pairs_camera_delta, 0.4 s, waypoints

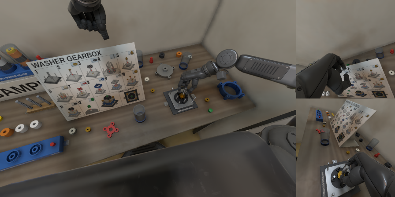R 182 -37 574, -13 72 68, -93 -33 18, 11, tips 15 27 125, 15 62 126, 7 45 64, -10 41 58, -22 41 52. L -152 -207 371, 0 49 87, 60 70 -39, 6, tips 17 -32 106, 18 -62 108, 6 -44 75, -10 -40 66, -22 -39 59. Base. Head -12 59. Camera 565, 0 -49 -87

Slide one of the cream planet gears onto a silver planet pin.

R: position x=+1 y=-34 z=-62 rotation rx=+0.1 ry=+0.4 rz=-0.2 grip=+2 thumb thumb_x=+0 thumb_y=+0 thumb_z=+0 index index_x=-1 index_y=+5 index_z=+0 middle middle_x=+0 middle_y=-2 middle_z=+7 ring ring_x=+0 ring_y=-1 ring_z=+6 little little_x=+0 little_y=+0 little_z=+6 | L: position x=+0 y=+0 z=+0 grip=-1 thumb thumb_x=+0 thumb_y=+0 thumb_z=+0 index index_x=+0 index_y=+0 index_z=+0 middle middle_x=+0 middle_y=+0 middle_z=+0 ring ring_x=+0 ring_y=+0 ring_z=+0 little little_x=+1 little_y=+0 little_z=+0 | base forward=+0 left=+0 turn_left=+0.0
